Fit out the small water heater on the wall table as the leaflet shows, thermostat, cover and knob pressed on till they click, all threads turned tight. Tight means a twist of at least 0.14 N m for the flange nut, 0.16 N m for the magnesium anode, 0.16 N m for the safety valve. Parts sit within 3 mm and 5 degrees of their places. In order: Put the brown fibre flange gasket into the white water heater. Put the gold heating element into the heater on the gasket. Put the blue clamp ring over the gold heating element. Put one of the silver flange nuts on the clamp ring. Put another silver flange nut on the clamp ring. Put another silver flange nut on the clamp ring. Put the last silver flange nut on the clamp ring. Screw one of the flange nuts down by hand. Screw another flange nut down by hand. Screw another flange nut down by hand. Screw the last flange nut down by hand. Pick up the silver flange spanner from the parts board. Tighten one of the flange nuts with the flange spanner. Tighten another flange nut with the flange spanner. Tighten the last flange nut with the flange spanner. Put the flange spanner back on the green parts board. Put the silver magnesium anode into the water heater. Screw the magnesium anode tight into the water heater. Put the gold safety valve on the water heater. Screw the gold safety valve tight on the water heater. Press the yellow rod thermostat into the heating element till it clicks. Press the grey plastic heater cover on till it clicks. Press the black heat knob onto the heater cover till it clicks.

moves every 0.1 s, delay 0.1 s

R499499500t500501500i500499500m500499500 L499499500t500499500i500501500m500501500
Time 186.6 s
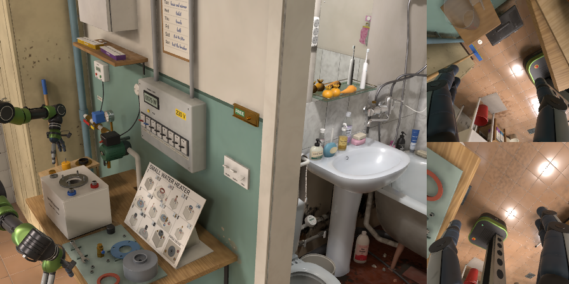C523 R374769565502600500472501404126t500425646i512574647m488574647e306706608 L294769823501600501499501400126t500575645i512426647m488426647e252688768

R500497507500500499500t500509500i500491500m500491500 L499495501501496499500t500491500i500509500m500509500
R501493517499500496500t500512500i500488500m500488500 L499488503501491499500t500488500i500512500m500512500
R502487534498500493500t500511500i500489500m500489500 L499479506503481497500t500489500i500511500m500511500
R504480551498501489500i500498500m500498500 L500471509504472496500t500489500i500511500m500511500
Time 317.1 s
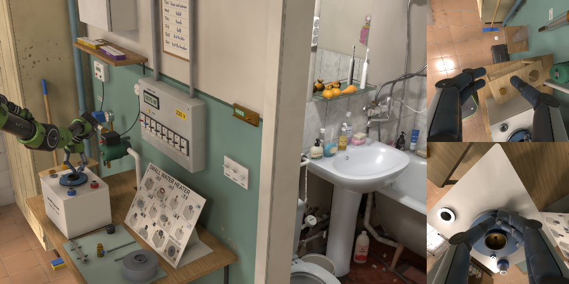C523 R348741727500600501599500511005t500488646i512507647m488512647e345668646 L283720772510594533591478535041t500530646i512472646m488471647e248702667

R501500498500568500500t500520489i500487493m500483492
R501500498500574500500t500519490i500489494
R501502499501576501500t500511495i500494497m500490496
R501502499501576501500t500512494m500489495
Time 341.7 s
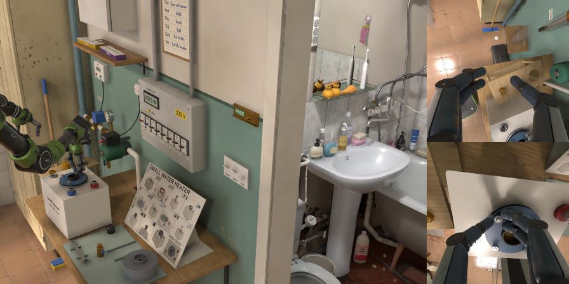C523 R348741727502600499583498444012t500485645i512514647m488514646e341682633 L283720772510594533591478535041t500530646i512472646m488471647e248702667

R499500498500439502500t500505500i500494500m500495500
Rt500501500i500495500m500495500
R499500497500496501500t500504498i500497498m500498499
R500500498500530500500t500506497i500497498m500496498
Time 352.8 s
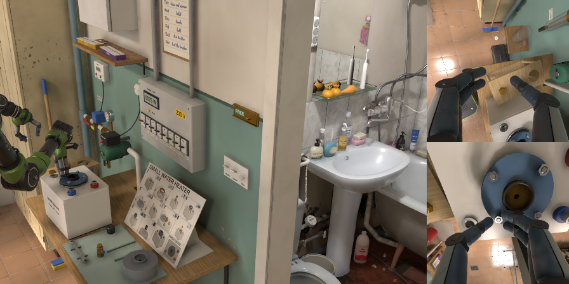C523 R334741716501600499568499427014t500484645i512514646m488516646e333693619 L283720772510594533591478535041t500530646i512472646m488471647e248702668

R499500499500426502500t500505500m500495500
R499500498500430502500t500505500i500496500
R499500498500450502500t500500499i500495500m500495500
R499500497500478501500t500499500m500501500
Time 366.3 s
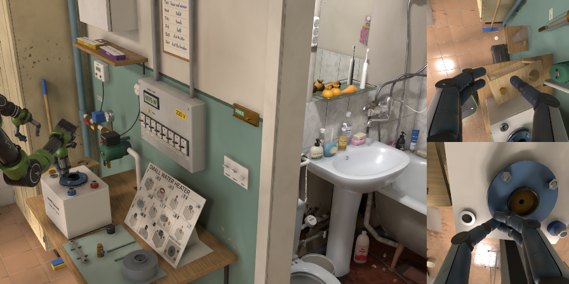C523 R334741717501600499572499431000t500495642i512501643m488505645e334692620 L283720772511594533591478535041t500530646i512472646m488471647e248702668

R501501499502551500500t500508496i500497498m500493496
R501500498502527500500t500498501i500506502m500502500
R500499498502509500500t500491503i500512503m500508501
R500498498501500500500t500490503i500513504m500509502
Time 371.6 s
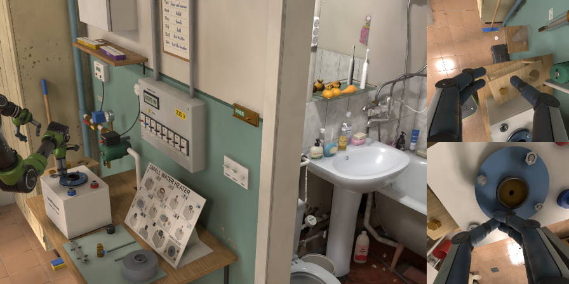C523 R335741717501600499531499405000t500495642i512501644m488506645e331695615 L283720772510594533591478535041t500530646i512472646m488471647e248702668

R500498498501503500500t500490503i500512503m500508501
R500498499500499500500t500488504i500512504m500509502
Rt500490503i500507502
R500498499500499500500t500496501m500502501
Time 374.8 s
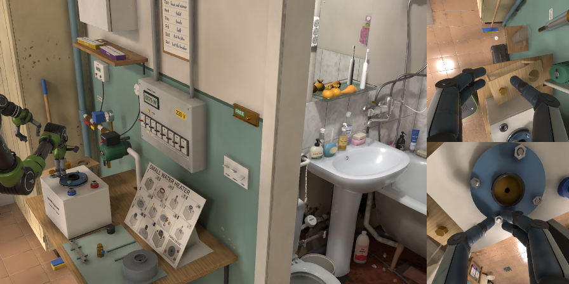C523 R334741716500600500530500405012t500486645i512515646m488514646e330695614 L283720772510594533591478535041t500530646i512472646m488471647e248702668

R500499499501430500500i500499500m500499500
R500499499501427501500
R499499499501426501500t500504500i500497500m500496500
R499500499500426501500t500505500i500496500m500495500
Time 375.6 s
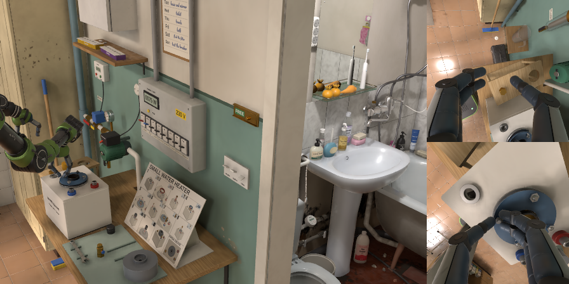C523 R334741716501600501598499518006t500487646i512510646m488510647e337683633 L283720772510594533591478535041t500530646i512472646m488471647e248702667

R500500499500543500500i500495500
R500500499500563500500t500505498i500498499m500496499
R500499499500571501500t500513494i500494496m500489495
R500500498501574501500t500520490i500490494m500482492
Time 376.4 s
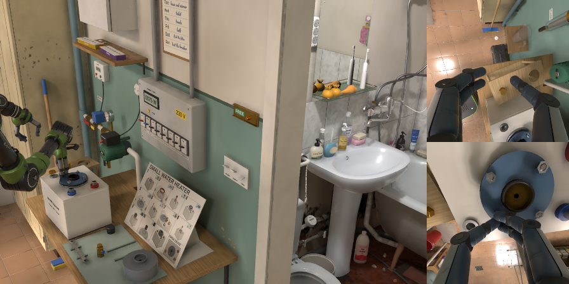C523 R335741717500600499548499412000t500495642i512501643m488506645e333693617 L283720772510594533591478535041t500530646i512472646m488471647e248702667

R499499499502527500500t500496502i500507502m500502500
R499498498502508500500t500490503i500512503m500507501
R499497498501500499500t500490504i500513504m500508502
R499498498500498499500t500491503i500512503m500509502
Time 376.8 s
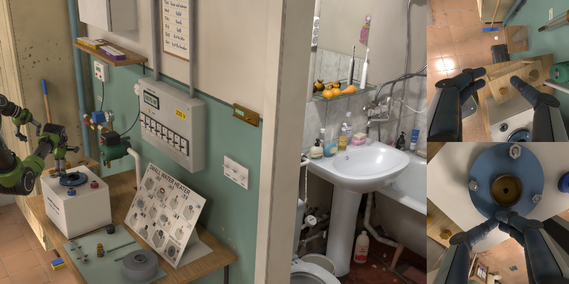C523 R335741717500600500517501401002t500490644i512507645m488509645e330695613 L283720772510594533591478535041t500530646i512472646m488471647e248702668

Rt500497501i500505501m500504501
R500498499500499500500i500501500m500501500
hold
Ri500499500m500499500
hold
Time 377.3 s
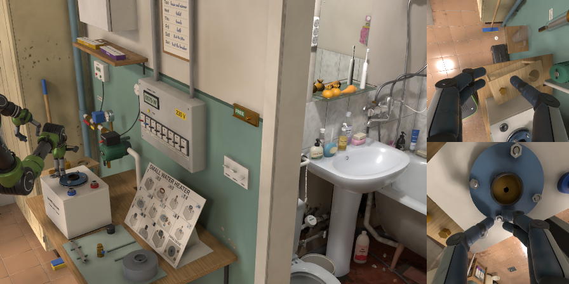C523 R334741717500600500519500402013t500485645i512515647m488515646e330695613 L283720772510594533591478535041t500530646i512472646m488471647e248702667

R500499498500488500500
R500500498499466500500
R500500498499446500500
R500499498500433500500
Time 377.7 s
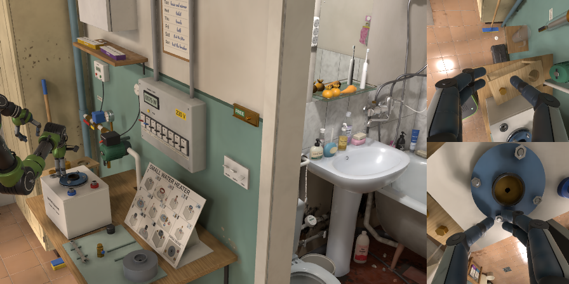C523 R334741717500600500530500405012t500485645i512514647m488514647e331695614 L283720772510594533591478535041t500530646i512472646m488471647e248702667

R500499499501428501500
R500499499501427502500
R499500499500426502500t500505500i500495500m500495500
R499500498500426502500
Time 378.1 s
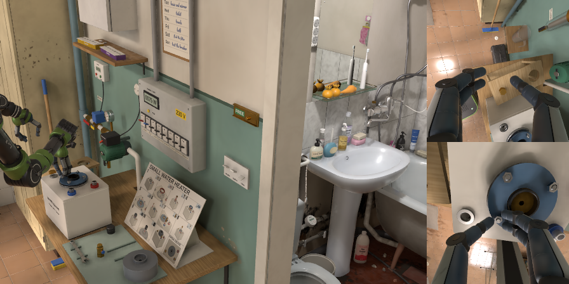C523 R335741716502600500587498451012t500485645i512514647m488514647e335690622 L283720772510594533591478535041t500530646i512472646m488471647e248702667

R499500498500439501500i500495500m500495500
R499500497t500499500i500494500m500495500
R500501497499496501500i500495500m500500499
R500501498499530500500t500505498i500497498m500497498
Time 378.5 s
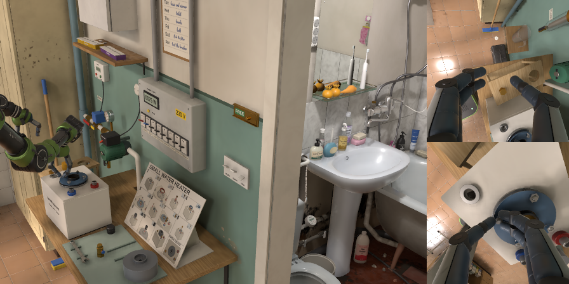C523 R334741716501600501598499518005t500488646i512509647m488510647e337682634 L283720772510594533591478535041t500530646i512472646m488471647e248702667

R500501499500555500500t500514494i500493496m500491496
R500500499500568500500t500521490i500489494m500486494
R500499499501574500500t500522489i500489494m500483493
R501500498501575500500t500517492i500492496m500486494
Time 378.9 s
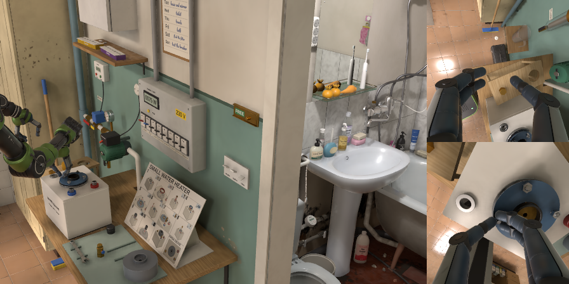C523 R334742716501600499597499475000t500490644i512502644m488508646e336687627 L283720772510594533591478535041t500530646i512472646m488471647e248702667

R502501499501576500500t500512494m500491496
R502501498501576500500
R502500498502562500500t500510495i500495497m500495497
Rt500502499i500502500m500502500
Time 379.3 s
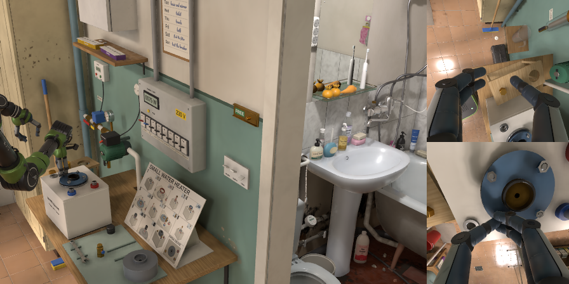C523 R334741717500600498548498412000t500495642i512501643m488502644e332694616 L283720772510594533591478535041t500530646i512472646m488471647e248702668

R501498497502516500500t500493502i500510502m500509502
R500498497501503500500t500490503i500512503m500511503
R500497498500487500500t500489504i500510503
R499498499500465500500t500491503m500506502
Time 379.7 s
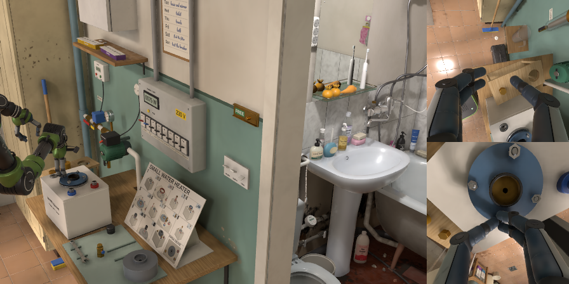C523 R335741716500600500518500402000t500491643i512508645m488508645e330695613 L283720772510594533591478535041t500530646i512472646m488471647e248702667

R500498500500445500500t500494502
R499499499501433500500t500499500m500501500
R499499499501428501500t500502499
R499499499501426501500
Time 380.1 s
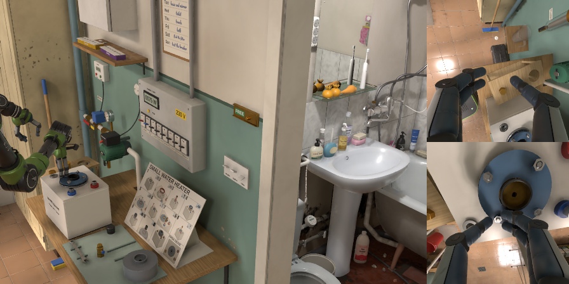C523 R335741716501600499561498421014t500482646i512514646m488514647e333693617 L283720772510594533591478535041t500530646i512472646m488471647e248702668

R499499499500426502500t500506500i500495500m500495500
R499500499500426502500t500505500
R499500498500439502500t500505500i500495500m500495500
R499500498t500500499i500495500m500495500
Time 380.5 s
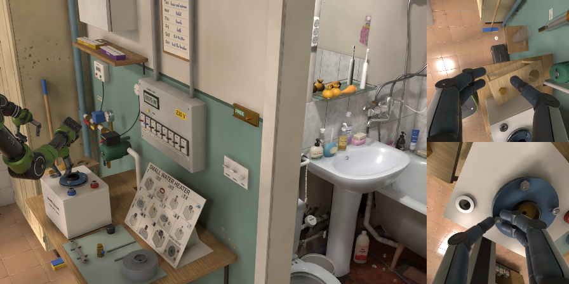C523 R334741716501600500600499490007t500487646i512511647m488511647e336686629 L283720772510594533591478535041t500530646i512472646m488471647e248702667

R500500498500496501500i500495500m500499500
R500500498500530500500t500505498i500498499m500497498
R500500499500555500500t500513495i500493496m500491496
R500500499500568500500t500520491i500488493m500485493
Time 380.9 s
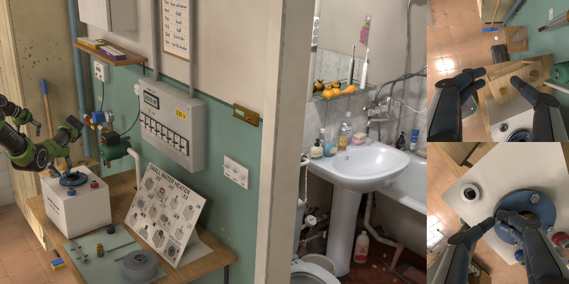C523 R334742716500600500599500511003t500487645i512506647m488509647e337683632 L283720772510594533591478535041t500530646i512472646m488471647e248702667

R501500499500574500500t500521489i500487493m500484492
R501501499500575500500t500514493i500493496m500488494
R501501499501576500500t500512494
R501501498501576500500i500493497m500488494
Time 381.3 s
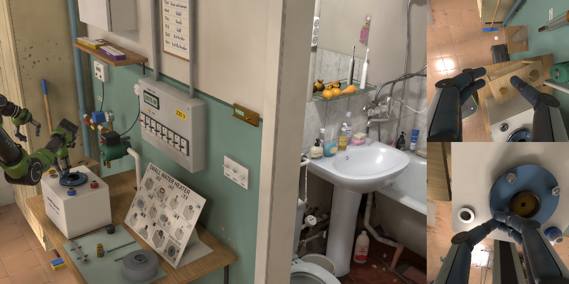C523 R334741717501600499579498439000t500495642i512501643m488506646e334691621 L283720772511594533591478535041t500530646i512472646m488471647e248702667

R501500498502562500500t500511495i500494497m500489495
R500499498t500502499i500502500m500497498
R500498498502516500500t500493502i500510502m500505500
R500497498501503500500t500490503i500512503m500508501
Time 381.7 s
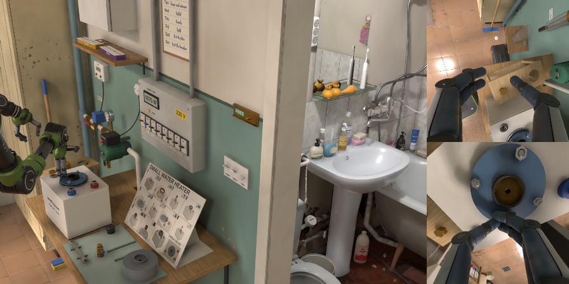C523 R335741717500600499521499402000t500495642i512502643m488506646e330695614 L283720772510594533591478535041t500530646i512472646m488471647e248702668

Rt500490503i500512503m500509501
Rt500493502i500506502m500506501
Rt500497501m500502501
hold
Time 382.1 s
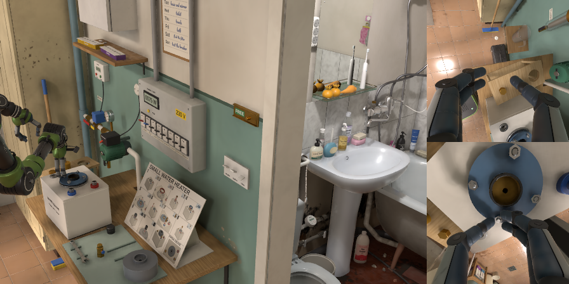C523 R335741716500600500518500402011t500486645i512513646m488514646e330695613 L283720772510594533591478535041t500530646i512472646m488471647e248702667

R500499499
hold
R500499499500496500500
R499499498500477500500
R499499498500455500500
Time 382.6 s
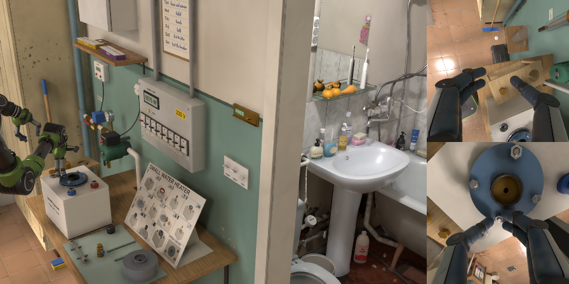C523 R335741717500600500521500402013t500484646i512514647m488514647e330695614 L283720772510594533591478535041t500530646i512472646m488471647e248702667

R499499498500438500500
R499499499501430501500
R500499499501427501500
R499499499501426501500t500505500i500495500m500495500
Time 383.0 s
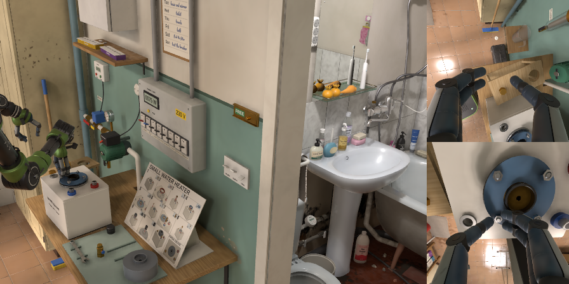C523 R334741716501600499576498435013t500484646i512514647m488514647e333693618 L283720772510594533591478535041t500530646i512472646m488471647e248702667

R499500498500426501500m500494500
R499500498500430502500t500506500i500495500m500494500
R499500498499450502500t500501500i500494500m500494500
R499500498499477502500i500494500m500499500
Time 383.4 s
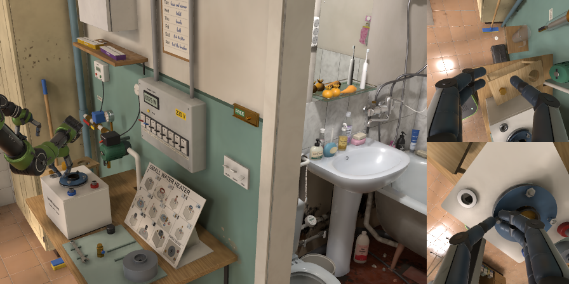C523 R334741716501600501600499508004t500488646i512509647m488510647e336685630 L283720772510594533591478535041t500530646i512472646m488471647e248702667

R500501498500514500500t500506497i500497498m500495497
R500501499500544500500t500507497i500498498m500494497
R500501499500563500500t500508497m500493497
R500500499500572500500i500498499
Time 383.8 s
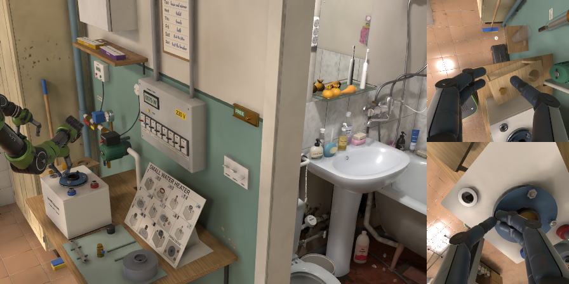C523 R334741716501600500600499495000t500490645i512505645m488509647e337684631 L283720772510594533591478535041t500530646i512472646m488471647e248702667

R500501499501575500500i500499500
R501501499501576500500
R501501499502576500500
R501501499502572501500t500504499m500496499
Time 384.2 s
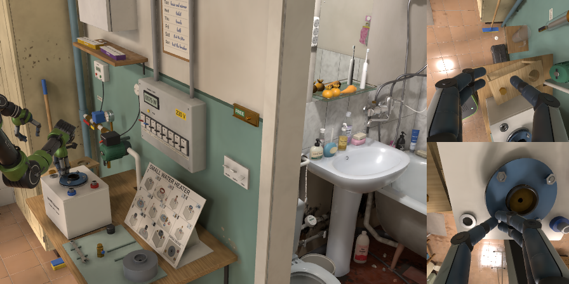C523 R334741717501600498565498424000t500492644i512504645m488506646e334692620 L283720772510594533591478535041t500530646i512472646m488471647e248702667

R500500499503551501500t500502499i500502500m500499499
R499499499t500497500i500507501m500504500
R499498498502509500500t500494501i500509502m500507501
R499497498501497500500t500493501i500509502m500507501
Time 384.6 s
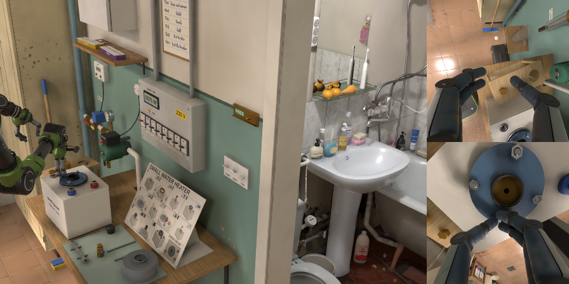C523 R335741717500600500518500402000t500491644i512507645m488508646e330695614 L283720772510594533591478535041t500530646i512472646m488471647e248702668

R499497498500475500500t500494501
R499498498500454500500t500497500
R500498499500438500500
R500499499501430500500t500501500
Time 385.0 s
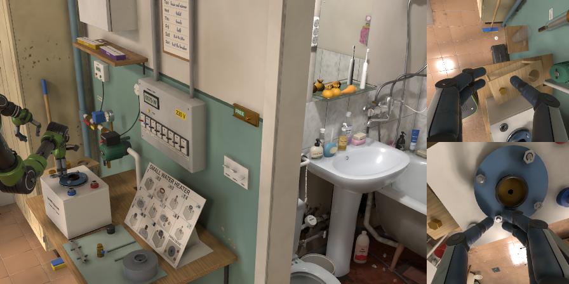C523 R334741716501600499546499411013t500484645i512514647m488514647e331695615 L283720772510594533591478535041t500530646i512472646m488471647e248702668

R500499500501427501500
R499499499501426501500t500504500i500495499m500495499
R499500499500426501500t500505500i500494500m500494500
R499500498500430501500t500505500
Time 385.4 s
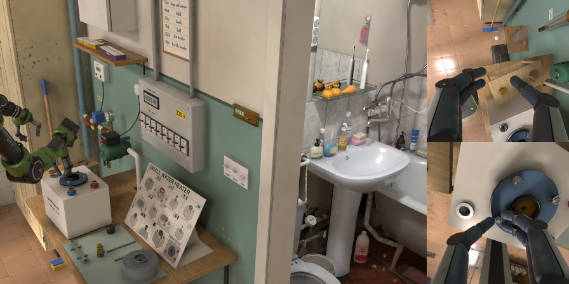C523 R334741716502600500596499471009t500486645i512512647m488512647e335689624 L283720772510594533591478535041t500530646i512472646m488471647e248702667

R499500498499451502500t500505500i500495500m500495500
R499500498499478502500t500501500m500499500
R500501498499514501500t500505497i500496498m500495498
R500501499500543500500
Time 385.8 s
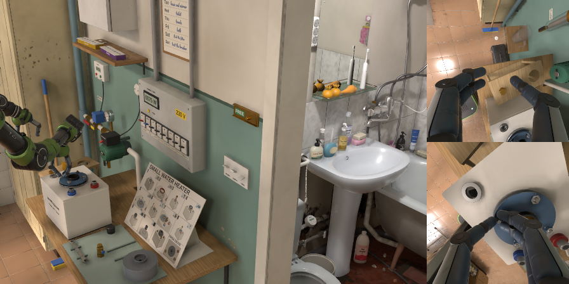C523 R334741716500600500598500520002t500489646i512507647m488510647e337682634 L283720772510594533591478535041t500530646i512472646m488471647e248702667

R500501499500563500500t500507498i500496499m500493498
R500500499500572500500
R500500499501575500500t500505499i500498500
R501501499501576500500
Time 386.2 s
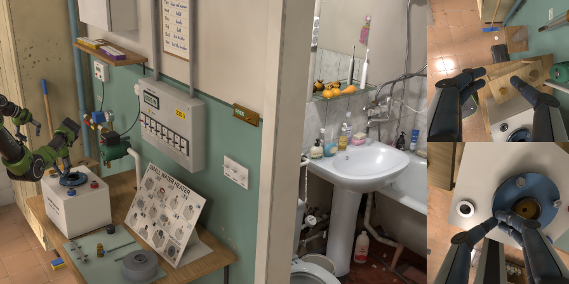C523 R334741717501600499590499457000t500492645i512504646m488507647e336688626 L283720772510594533591478535041t500530646i512472646m488471647e248702667

R501502498501576500500
R500501498502572500500
R500500499502551500500t500502499i500502500m500499499
R499499499t500497500i500507501m500504500
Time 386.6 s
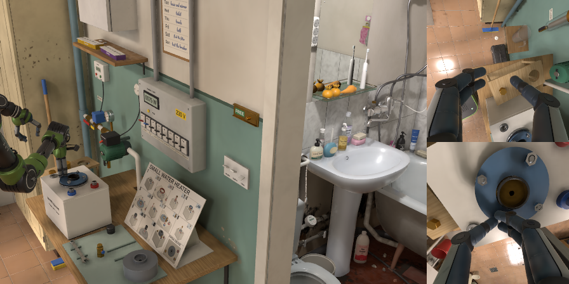C523 R335741717501600498532498405000t500492645i512503645m488506646e332694616 L283720772510594533591478535041t500530646i512472646m488471647e248702668

R499498498502509500500t500494500i500510501m500507500
R499498498501500500500t500493500i500511501m500507500
Rt500494501i500506501
R500498499t500498500
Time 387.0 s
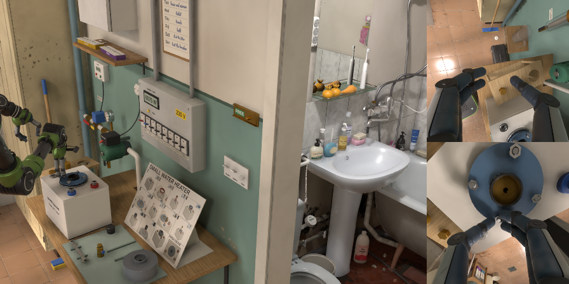C523 R334741717500600500519500402010t500486645i512513646m488512646e330695613 L283720772510594533591478535041t500530646i512472646m488471647e248702668

hold
hold
R500499499500478500500
R500499498500455500500
R500498498501437501500
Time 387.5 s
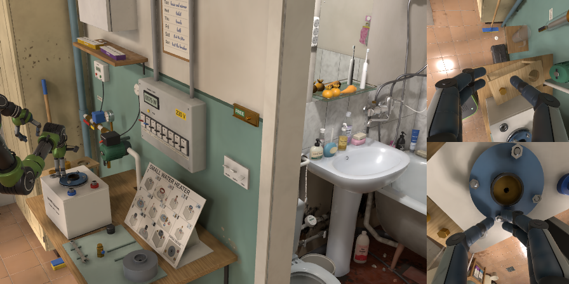C523 R334741717500600499524499403012t500485645i512514647m488514646e330695614 L283720772510594533591478535041t500530646i512472646m488471647e248702667

R499499499501429501500
R499499500501427501500
R499499499501426501500t500503501i500495500m500496501
R499500498500426502500t500504501m500496501
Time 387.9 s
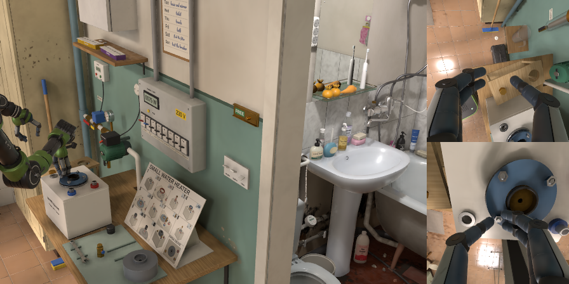C523 R334741716501600500582499443012t500485645i512514647m488514646e334691621 L283720772510594533591478535041t500530646i512472646m488471647e248702667

R499500498500430502500t500504500i500494500m500495500
R499500498500451502500t500506500i500494500m500493500
R499500498500478501500t500501500i500494500m500498500
R500500498500514500500t500506497i500496498m500495497
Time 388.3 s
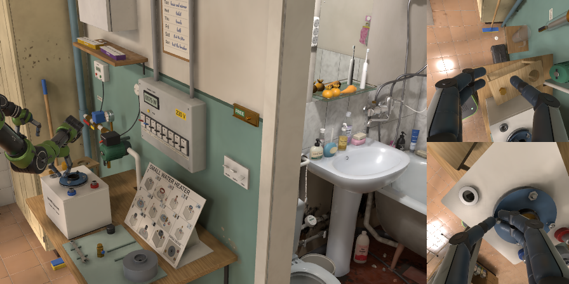C523 R334741716500600501599500515004t500488646i512508647m488510647e337683633 L283720772510594533591478535041t500530646i512472646m488471647e248702667

R500501499499543500500i500498498m500494497
R500501499499563500500t500508497i500497498m500492497
R500500499500572501500
R500500499501575501500
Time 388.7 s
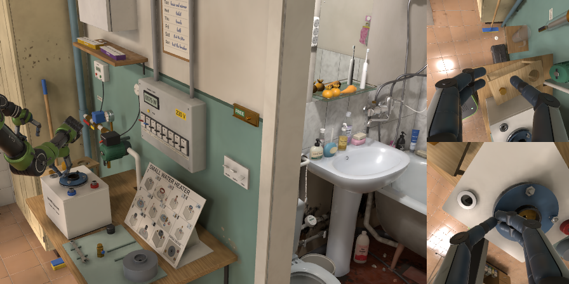C523 R334741717501600500599499486000t500491644i512504645m488508647e336686629 L283720772510594533591478535041t500530646i512472646m488471647e248702667

R501501499501576501500
R501501499501576500500
R501501499502572500500
R500500499502551500500t500502499i500502500m500499499
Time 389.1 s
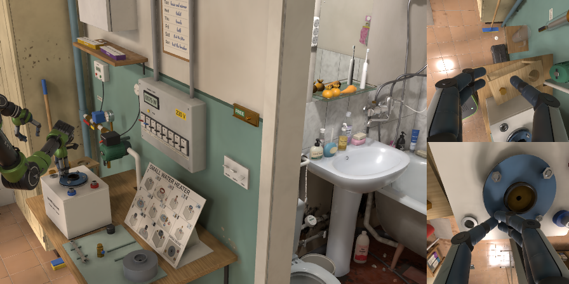C523 R334741717500600499557499418000t500492645i512503645m488506646e333693617 L283720772510594533591478535041t500530646i512472646m488471647e248702668

R499499499t500497500i500507501m500504500
R499498498502509500500t500493501i500510502m500507501
R499497498501496500500t500493501i500511502m500507501
R499497498500475500500m500506501
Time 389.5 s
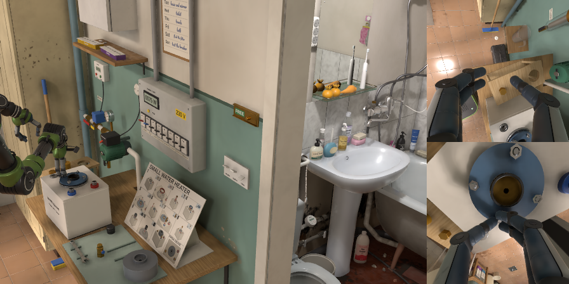C523 R335741717500600500517500401001t500490645i512507645m488509646e330695614 L283720772510594533591478535041t500530646i512472646m488471647e248702668

R499497498500454500500m500503500
R500498499500438500500i500501500m500501500
R500499499501430501500
R500499500501427501500
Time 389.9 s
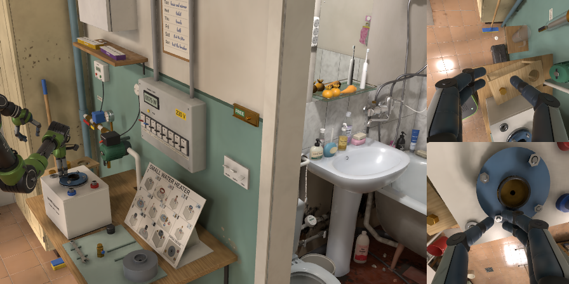C523 R334741716501600499553499415013t500485646i512514647m488514647e332694616 L283720772510594533591478535041t500530646i512472646m488471647e248702667

R499499499501426501500t500505500i500495500m500495500
R499500499501426501500m500494500
R499500498500430502500t500506500i500495500
R499500498500451502500t500506500i500494500m500494500
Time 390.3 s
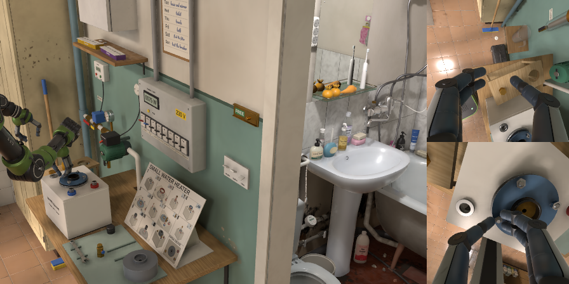C523 R334741716502600501598499480007t500488646i512511647m488511647e336687627 L283720772510594533591478535041t500530646i512472646m488471647e248702667

R499500498499478501500t500500499i500494500m500499500
R500501498499514500500t500504498i500497499m500496498
R500501499499543500500t500506497i500498498m500494497
R500501499500563500500t500507497i500498498m500493497
